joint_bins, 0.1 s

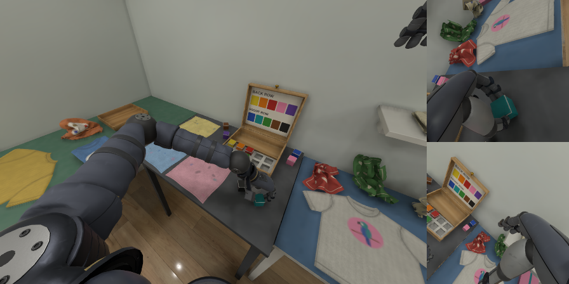R joints 144 32 -94 82 -76 97 -129, 489 -140 1350, 0 0 -100, 100 0 0, 96, tips 15 -12 123, 21 106 124, 4 106 125, -13 107 122, -28 104 102. L joints 85 32 -106 108 66 -39 23, 469 -7 840, 0 0 -100, -44 90 0, 31, tips 15 -23 124, 24 -69 125, 6 -69 125, -10 -40 62, -21 -40 55. Torso joints 652. Base. Head 25 40. Camera 127 36 1373, 69 32 -64, 42 -91 0

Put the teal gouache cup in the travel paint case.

128 128 128 128 128 128 128 255 128 128 128 128 128 128 128 128 128 128 128 128 128 128 128 128 128 128 128 128 128 128 44 128 128 128 128 128 128 128 128 128 128 128 128 128 128 128 128 128 128 128 128 128
